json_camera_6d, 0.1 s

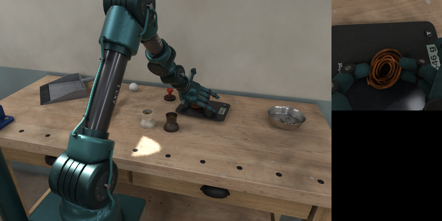R 152 -34 1158, 51 42 75, 82 4 -58, 43, tips 0 -34 131, 35 77 145, 12 25 131, -12 28 131, -35 79 145. Camera 562, 0 -88 -48
{"arm": {"position": [0.152, -0.034, 1.158], "rotation": [0.273, -0.908, 0.317, 0.816, 0.044, -0.576], "gripper": 0.043, "thumb": [0.000, -0.034, 0.131], "index": [0.035, 0.077, 0.145], "middle": [0.012, 0.025, 0.131], "ring": [-0.012, 0.028, 0.131], "little": [-0.035, 0.079, 0.145]}}

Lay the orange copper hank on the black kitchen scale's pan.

{"arm": {"position": [0.152, -0.032, 1.159], "rotation": [0.272, -0.907, 0.320, 0.816, 0.041, -0.576], "gripper": 0.028, "thumb": [0.000, -0.030, 0.131], "index": [0.035, 0.078, 0.145], "middle": [0.012, 0.021, 0.130], "ring": [-0.012, 0.024, 0.130], "little": [-0.035, 0.079, 0.145]}}
